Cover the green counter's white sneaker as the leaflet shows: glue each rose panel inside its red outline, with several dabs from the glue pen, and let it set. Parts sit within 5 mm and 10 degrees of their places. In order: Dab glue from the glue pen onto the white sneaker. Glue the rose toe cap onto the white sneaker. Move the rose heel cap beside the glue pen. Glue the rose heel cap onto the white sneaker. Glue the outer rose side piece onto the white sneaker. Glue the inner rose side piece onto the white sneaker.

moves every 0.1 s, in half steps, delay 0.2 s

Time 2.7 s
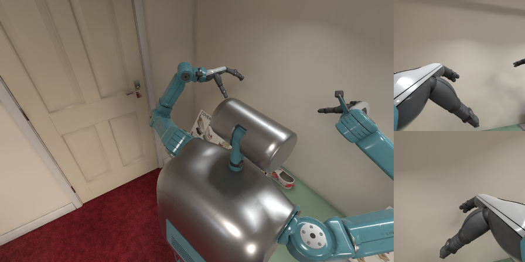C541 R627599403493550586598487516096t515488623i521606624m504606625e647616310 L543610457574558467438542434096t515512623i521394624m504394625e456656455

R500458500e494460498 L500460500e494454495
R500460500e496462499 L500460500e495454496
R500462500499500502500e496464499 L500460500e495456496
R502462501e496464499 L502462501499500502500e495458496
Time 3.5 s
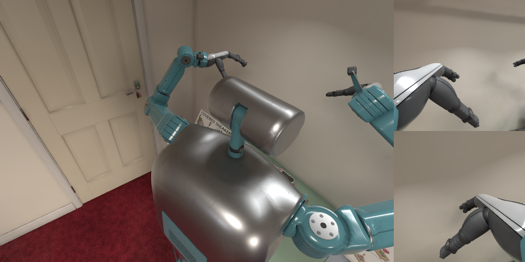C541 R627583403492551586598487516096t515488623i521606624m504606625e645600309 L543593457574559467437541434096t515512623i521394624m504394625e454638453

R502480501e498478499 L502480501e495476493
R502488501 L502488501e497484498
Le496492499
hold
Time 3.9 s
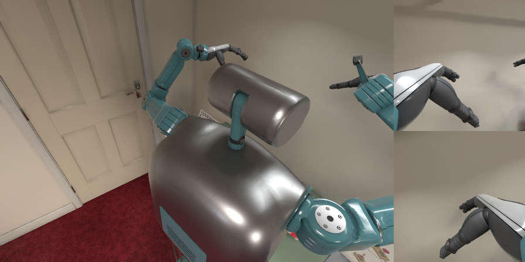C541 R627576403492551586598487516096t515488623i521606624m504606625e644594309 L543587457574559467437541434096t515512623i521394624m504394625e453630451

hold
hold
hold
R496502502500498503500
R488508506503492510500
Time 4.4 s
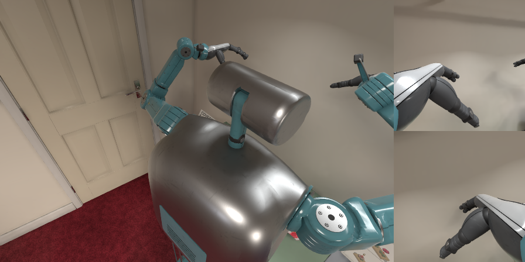C541 R627576403492551586598487516096t515488623i521606624m504606625e644593309 L543586457574559467437541434096t515512623i521394624m504394625e452629451

R477514507503486518500
R465516508506480528500
R455520508507476539500
R447518506510470549500e504532488
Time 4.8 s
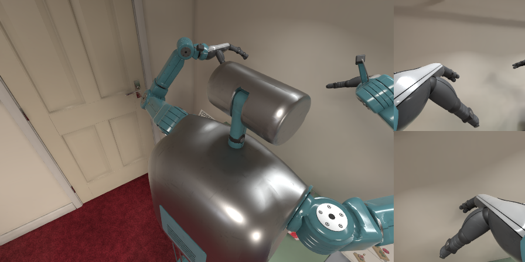C541 R623578404481548586597497523096t515488623i521606624m504606625e645595309 L543586457574559467437541434096t515512623i521394624m504394625e452629451

R438514501512466558500
R429504492513464567500
R427492483514464578500e502552484
R433476472513462590500e502554476
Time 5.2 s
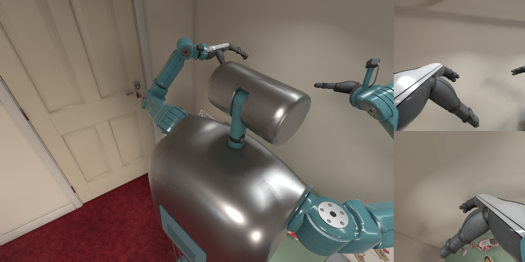C541 R609581405447527581584530545096t515488623i521606624m504606625e646603307 L543586457574559467437541434096t515512623i521394624m504394625e452629451

R444458461513462600500e500560472
R462442449513462608500e495560468
R486428440512464617500e493562461
R517420434511466624500e487560462
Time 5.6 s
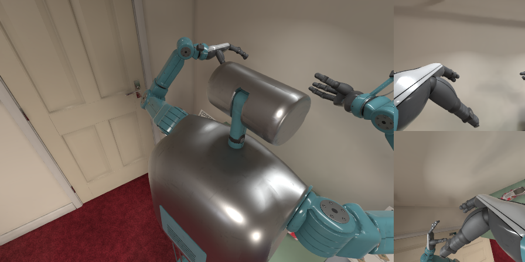C541 R595572398427474563534566567096t515488623i521606624m504606625e646614303 L543586457574559467437541434096t515512623i521394624m504394625e452629451

R551420430510466628500e484560456
R585428432509468633500e481556454
R615444436507470636500e477552451
R638468439505472637500
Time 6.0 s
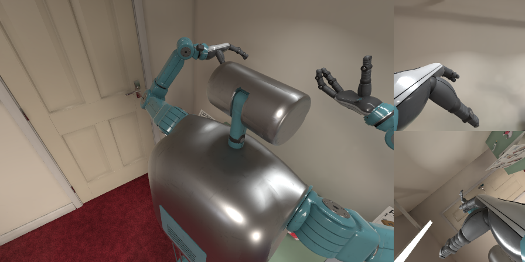C541 R603553383468416544455555571096t515488623i521606624m504606625e644626294 L543586457574559467437541434096t515512623i521394624m504394625e452629451

R653500446505476637500
R660532451507480636500
R657564457506484633500e470532451
R644594461506490630500e471526453
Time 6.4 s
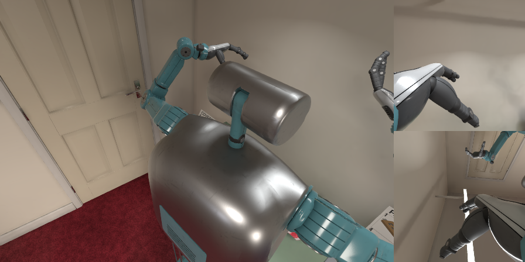C541 R636549370548423543421483558096t515488623i521606624m504606625e639635282 L543586457574559467437541434096t515512623i521394624m504394625e452629451

R623618465505496625500e472516452
R597634465503500618500e472506452
R573642463501506611500e474502456
R548644462497510603500e476496460
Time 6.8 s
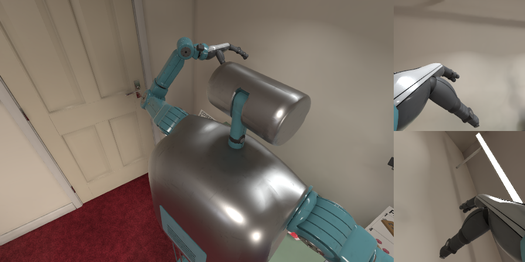C541 R666573362588489546464422551096t515488623i521606624m504606625e632640271 L543586457574559467437541434096t515512623i521394624m504394625e452629451

R526640462493512595500e480494461
R507632459493514586500e483490466
R491618460491516575500e485486470
R481602459490516564500e487484474
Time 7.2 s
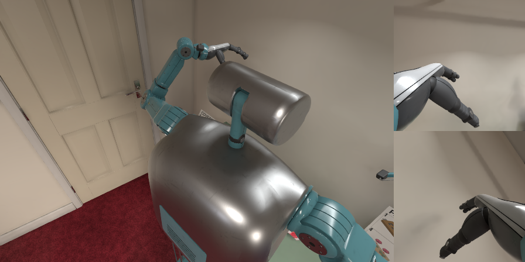C541 R674606354575553540529420553096t515488623i521606624m504606625e627641262 L543586457574559467437541434096t515512623i521394624m504394625e452629451

R476584463488514554500e492484478
R475568467488512544500e494486482
R477552471490512535500e496488486
R482538478492510527500e497490490
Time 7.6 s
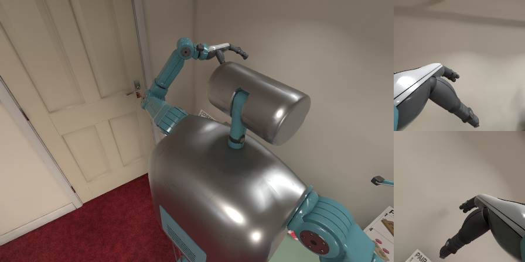C541 R669628345547584528565445553096t515488623i521606624m504606625e623639256 L543586457574559467437541434096t515512623i521394624m504394625e452629451

R488524486495506516500e499492494
R495510493497502507500
R498502499
hold
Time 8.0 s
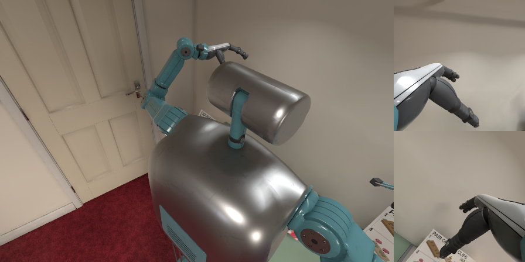C541 R665636340534592522576460551096t515488623i521606624m504606625e622637254 L543586457574559467437541434096t515512623i521394624m504394625e452629451

hold
B500500501
B501504507
B503510519
B505516533
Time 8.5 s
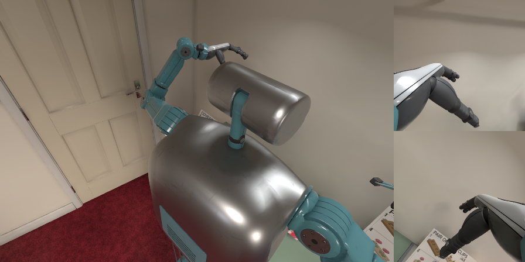C541 R665636341533592521576461551096t515488623i521606624m504606625e623637254 L543586457574559467438541433096t515512623i521394624m504394625e452629451

B507523545
R497500503 B508528555
B509532563
B509534569
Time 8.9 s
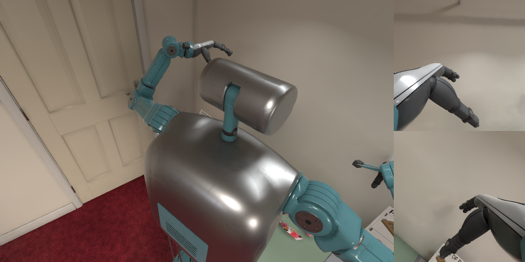C541 R660636365531592525570461559096t515488623i521606624m504606625e627637270 L525586466577559476446541427096t515512623i521394624m504394625e438629450

B509536571
B509536571
B509534568
B508531562
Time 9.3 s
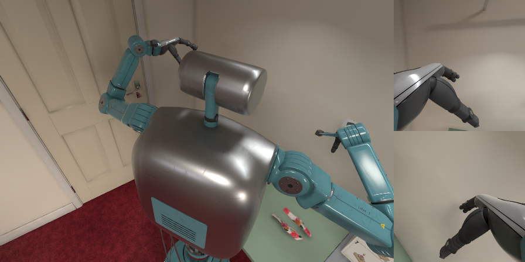C541 R642636407525592531556461573096t515488623i521606624m504606625e630637307 L489586478581559493463541417096t515512623i521394624m504394625e408629443

B507527554
B506522544
B505516532
B503509519
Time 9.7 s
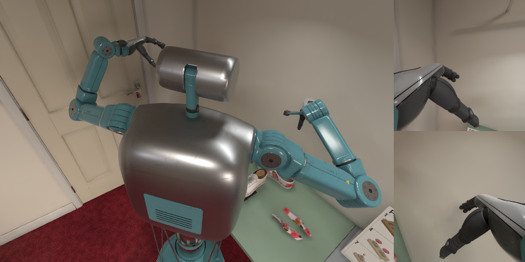C541 R619636440519592535541461582096t515488623i521606624m504606625e626636341 L455586481581559508479541411096t515512623i521394624m504394625e382629431

B502503508
B504503510
B508507521
B513512536
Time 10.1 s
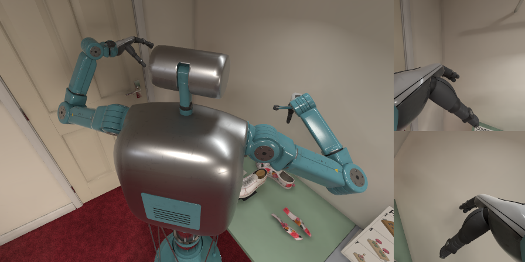C541 R612636448517592536537460584096t515488623i521606624m504606625e624637352 L447586480580559512484541410096t515512623i521394624m504394625e374629426

B519517548
B523521558
B525523565
B526525570
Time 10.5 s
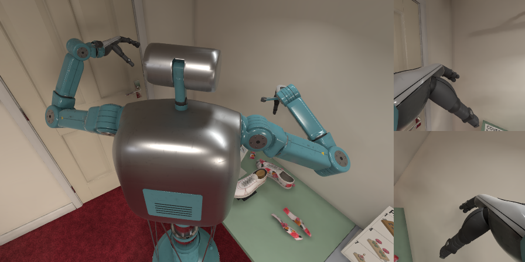C541 R597636470512592538526460588096t515488623i521606624m504606625e621637372 L429586481578559522495541409096t515512623i521394624m504394625e365629420

B526526571
B526525570
B525523567
B523521561
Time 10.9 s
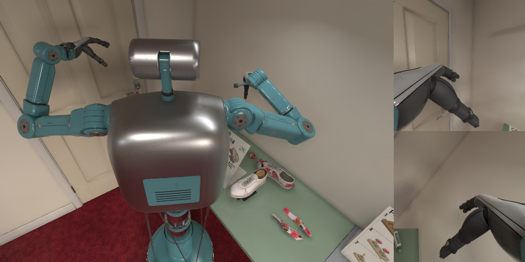C541 R563636504504592539506461592096t515488623i521606624m504606625e608637412 L397586478571559538515541410096t515512623i521394624m504394625e348629405

B519518552
L502500498 B515514541
B511510528
B506505515
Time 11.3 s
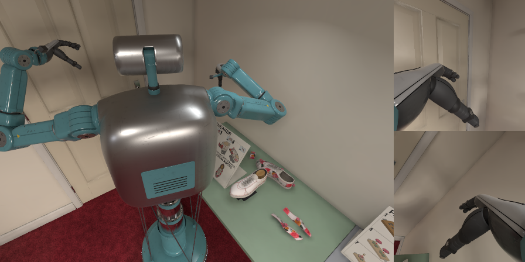C541 R531636525497592539490461591096t515488623i521606624m504606625e590636445 L371586470563559550531541414096t515512623i521394624m504394625e336629388

hold
hold
hold
hold
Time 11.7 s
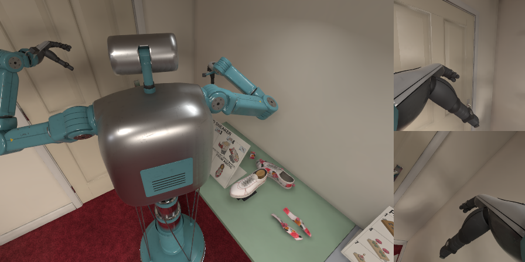C541 R523636529495592539486461591096t515488623i521606624m504606625e584637454 L366586468561559553534541415096t515512623i521394624m504394625e333629383

hold
hold
hold
R499502506498506501500t500502501i500498501m500497500
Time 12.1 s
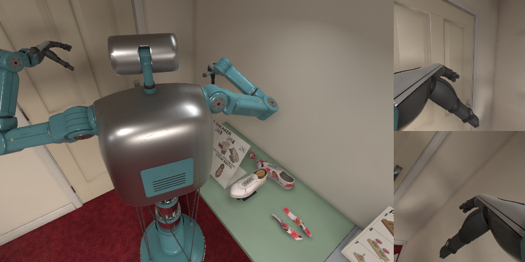C541 R523636529495592539486461591096t515488623i521606624m504606625e584637454 L366586468561559553534541415096t515512623i521394624m504394625e333629383

R495504513494514501500t500508501i500492501m500492500
R493504519492520500500t500511501i500489501m500488500
R493504521489522502500t500512500i500487500m500488500e505422538
R501506521489524502500t500512500i500489500m500488500e495442538
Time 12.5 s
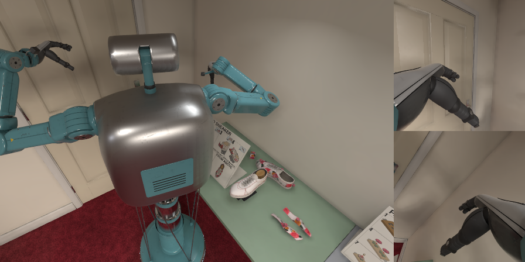C541 R523636531497593537492463593092t515493624i521600626m504601625e584633456 L366586468561559553534541415096t515512623i521394624m504394625e333629383

R503504521491524502500t500512500i500488500m500488500
R497504520491522502500t500514500i500488500m500488500
R493506521491522502500t500513500i500489500m500488500e455538551
R494508525489528502500t500501500i500499500m500499500
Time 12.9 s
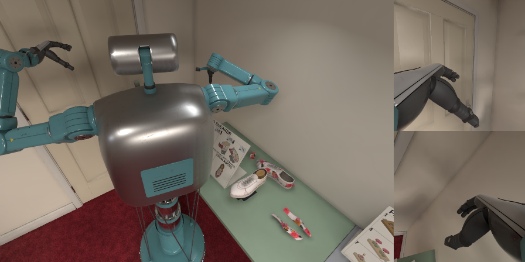C541 R523637535502595530510470595062t515508624i521584626m504585625e583622465 L366586468561559553534541415096t515512623i521394624m504394625e333629383

R495508530487532501500t500506499i500495499m500498499
R494508532485534501500t500499500i500497500m500497500
R492510533484536500500t500503500i500495500e437510555
R492514531483536502500t500503500m500496500e460470546
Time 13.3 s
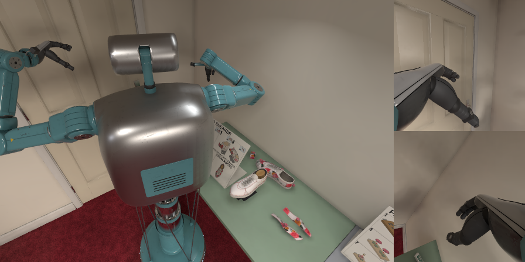C541 R522639540506598520530479593046t515517624i521577625m504579625e572631477 L366586468561559553534541415096t515512623i521394624m504394625e333629383

R497518530485534503500t500508499i500496499e479446534
R507534531485534503500t501517497i500490498m500495499e484462523
R514554528485532504500t500499500i500499500m500499500e480494516
R520580521486524505500t500495501i500503501e491516502
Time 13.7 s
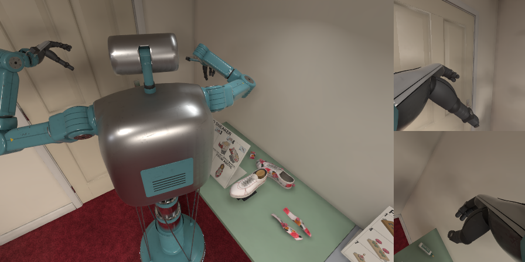C541 R521643546508599506554490584036t515522624i521572625m504574625e562626487 L366586468561559553534541415096t515512623i521394624m504394625e333629383

R525598514490516506500i500506501e507526487
R530606505492508506500e520530476
R533606498494502507500e528528470
R534608494497496505500e531526466
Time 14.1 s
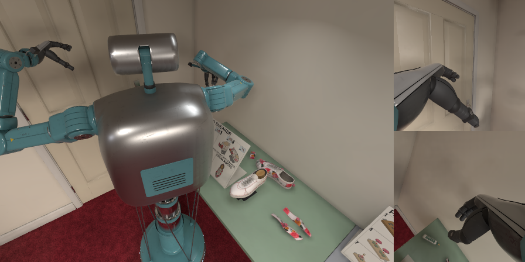C541 R526661550504600495567501574037t515521624i521573625m504573625e560628487 L366586468561559553534541415096t515512623i521394624m504394625e333629383

R532606494499494506500e531520466
R532606494499494506500
R532608494499494506500
R532608494498494508500
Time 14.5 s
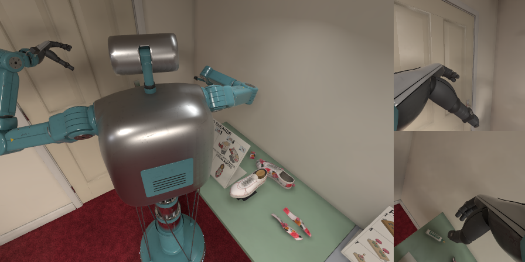C541 R533684549500600492565506575038t515520624i521573625m504573625e566633481 L366586468561559553534541415096t515512623i521394624m504394625e333629383

R533606492498494508500
R533606492499494506500
R532606494499494506500
R532608494497494505500
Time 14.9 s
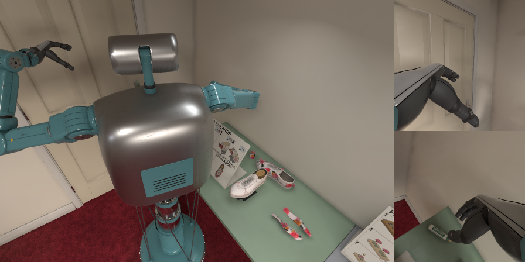C541 R539707547496599490561511578038t515520624i521573625m504573625e569638475 L366586468561559553534541415096t515512623i521394624m504394625e333629383

R531606493497494505500e483532494
R526596494499496504500e478532499
R519582496501498502500
R509566496501498502500
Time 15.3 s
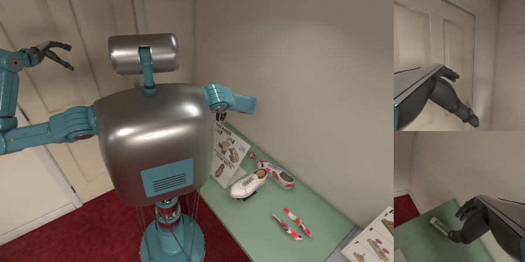C541 R546730546492599487558515580038t515520624i521573625m504573625e566645473 L366586468561559553534541415096t515512623i521394624m504394625e333629383

R502548499
R500526500500500500500
hold
hold
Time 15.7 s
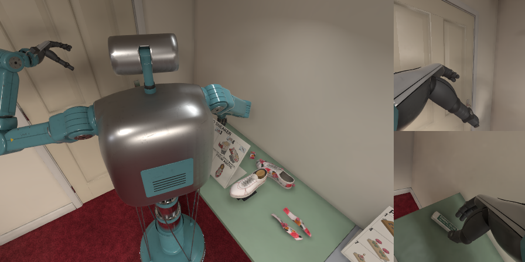C541 R548743545491599487556516581038t515520624i521573625m504573625e561652473 L366586468561559553534541415096t515512623i521394624m504394625e333629383

hold
R500516500
R500532502
R500536502500500498500
R501532502
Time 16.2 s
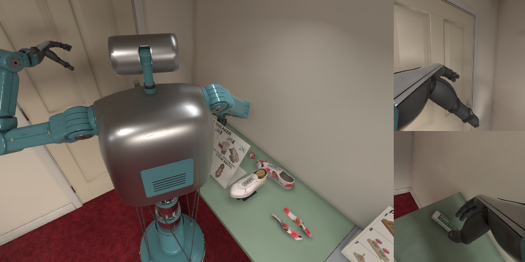C541 R548745545491599487557516581038t515520624i521573625m504573625e559653473 L366586468561559553534541415096t515512623i521394624m504394625e333629383

R500528500
R500524500
R500514500
R500506500
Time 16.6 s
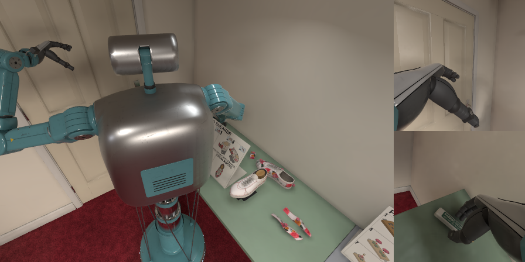C541 R548752545491599487557515581038t515520624i521573625m504573625e553657474 L366586468561559553534541415096t515512623i521394624m504394625e333629383

hold
R500500500t500503500i500498500m500498500
Rt500505500i500496500m500496500
Ri500496500m500496500
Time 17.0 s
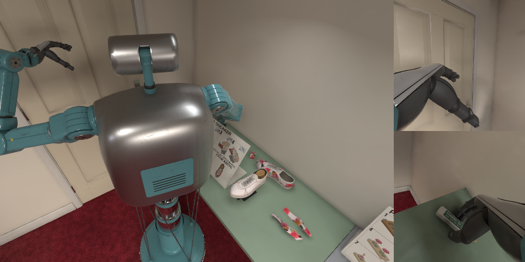C541 R548754545492599487557515581038t515520624i521573625m504573625e551658475 L366586468561559553534541415096t515512623i521394624m504394625e333629383

Rt500504500i500496500m500496500
Rt500504500i500496500m500496500
Ri500496500m500496500
Rt499503500i500496500m500496500
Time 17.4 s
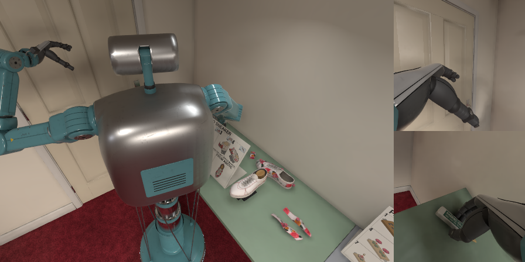C541 R548754545492599487557515581029t516525624i521569625m504569625e551658475 L366586468561559553534541415096t515512623i521394624m504394625e333629383

Rt499504500i500496500m500496500
Ri500496500m500496500
Rt500501500i500495500m500495500
Rt501505498i500497499m500499499
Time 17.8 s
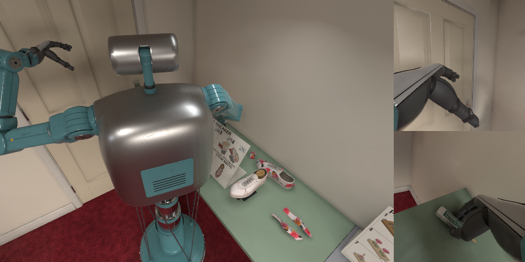C541 R548754545492599487557515581020t515529624i521564625m504564625e551658475 L366586468561559553534541415096t515512623i521394624m504394625e333629383

Rt502516495i500492497m500497498
Rt503526491i499487495m500494497
Rt503526491i499484494m500492497
Ri499483494m500491497
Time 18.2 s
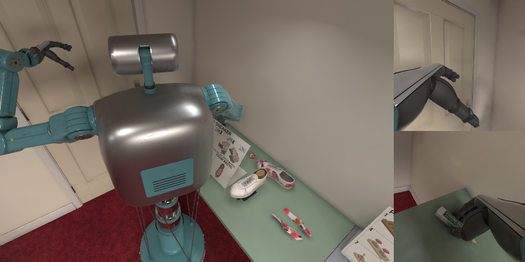C541 R548754545492599487557515581018t515530624i521562625m504563625e551658475 L366586468561559553534541415096t515512623i521394624m504394625e333629383

hold
hold
Rm501491496
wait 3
Re494512490
Re492518484
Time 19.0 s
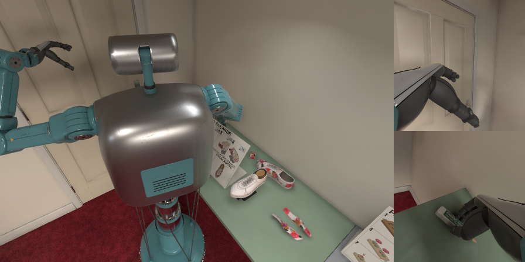C541 R548754545492599487557515581016t515532624i521562625m504562625e551658475 L366586468561559553534541415096t515512623i521394624m504394625e333629383

Re492518484
Re491518485
Re491518487
hold
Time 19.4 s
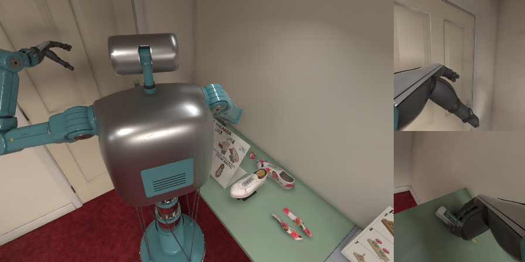C541 R548754545491599487557515581016t515532624i521562625m504562625e550661472 L366586468561559553534541415096t515512623i521394624m504394625e333629383

hold
R500498500
R500480500
R500460500
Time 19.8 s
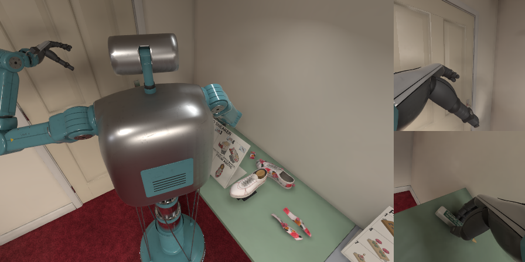C541 R548754545492599487557515581016t515532624i521562625m504562625e549663470 L366586468561559553534541415096t515512623i521394624m504394625e333629383

R505438495498498501500
R509422488493492504500
R518410478488486505500
R522404468486480507500
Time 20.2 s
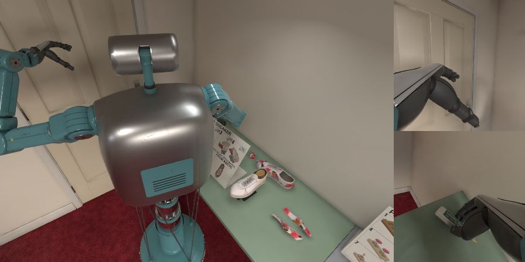C541 R548746545491599487556516581016t515532624i521562625m504562625e556661468 L366586468561559553534541415096t515512623i521394624m504394625e333629383

R525402465484476508500
R525400465481476510500
R525400465481476510500
R526402463481476510500
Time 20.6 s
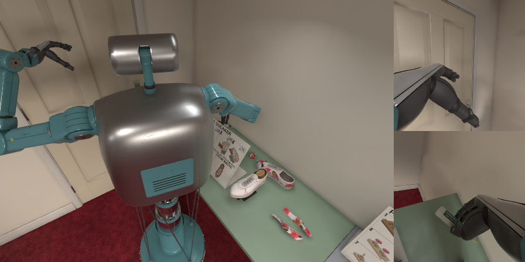C541 R553726539490597477544525586016t515532624i521562625m504562625e572649464 L366586468561559553534541415096t515512623i521394624m504394625e333629383

R524402461479476509500
R525404457479474509500
R524408450479472511500
R520414443478472513500
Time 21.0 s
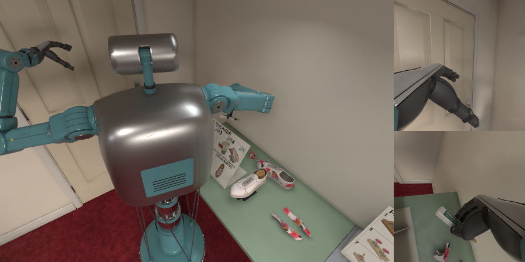C541 R558705530489592463527539588016t515532624i521562625m504562625e583631461 L366586468561559553534541415096t515512623i521394624m504394625e333629383

R516424436478472513500
R513434429476472513500t502524490
R511446422476474515500
R509458420478474515500
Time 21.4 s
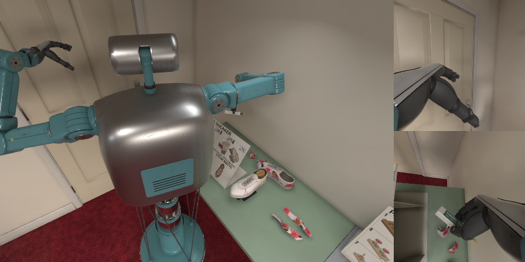C541 R562687517492585447505553585016t515532624i521562625m504562625e587603460 L366586468561559553534541415096t515512623i521394624m504394625e333629383

R507468413478472515500
R503476410476472515500
R502482408476474515500
R500486405478474515500
